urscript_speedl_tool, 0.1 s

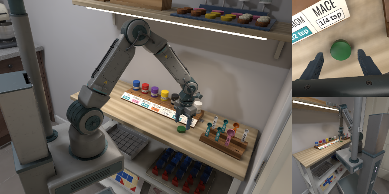R 228 658 870, 1 100 0, 60 -1 -80, 66. Base. Camera 1544, 3 50 86, 100 -6 0

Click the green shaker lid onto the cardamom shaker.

speedl(in_tool([-0.001, 0.001, 0.083, 0.00, 0.00, 0.00]), a=5)
rq_move(102)
set_base([0.000, 0.000, 0.00])
